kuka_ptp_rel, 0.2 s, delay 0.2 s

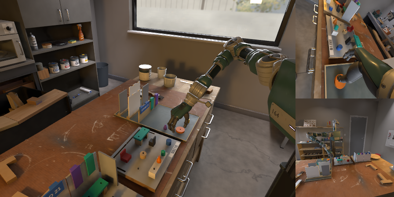R joints 62 95 -102 129 44 -24 31, 353 -287 70, 0 1 -100, 90 44 0, 63, tips 15 7 124, 24 86 125, 6 86 126, -10 40 66, -21 39 59. Torso joints 799. Base. Camera 536 458 656, -2 -87 -49, -100 0 2

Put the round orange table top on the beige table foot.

PTP_REL {A1 -5.29, A2 0.82, A3 3.33, A4 -3.23, A5 19.69, A6 2.72, A7 -24.17}
GRIP(63.6)
SET_torso({t1 1.8})
